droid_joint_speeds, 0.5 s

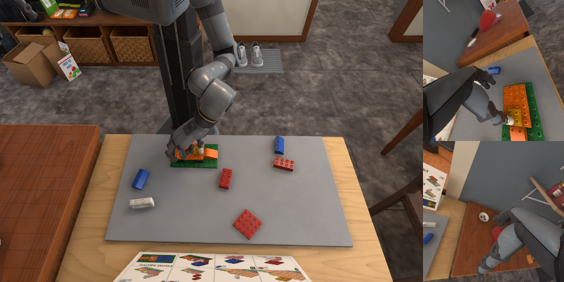R joints 97 40 -50 89 -112 102 -117, 526 43 476, 0 0 -100, 100 0 0, 96, tips 17 -13 122, 29 106 123, 6 107 125, -18 107 121. L joints -11 18 20 125 49 -90 -39, 424 363 95, 1 1 -100, -80 60 -1, 75, tips 18 -2 124, 28 -93 125, 6 -93 124, -13 -40 66. Torso joints 753. Base. Camera 768 633 743, -51 -27 -81, -45 89 -2

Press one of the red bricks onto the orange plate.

[0.00, 0.00, 0.00, 0.00, 0.00, 0.00, 0.00, 0.00, 0.000, 0.000, 0.000, 0.000, 0.000, 0.000, 0.000, 0.000, 0.000, 0.000, 0.000, 0.000, -0.01, 0.00, 0.03, 0.01, 0.01, 0.00, 0.01, 0.29, 0.000, -0.011, -0.001, -0.003, 0.012, 0.000, 0.000, 0.012, 0.000, 0.000, 0.000, 0.000, 0.000, 0.000, 0.000, 0.000]
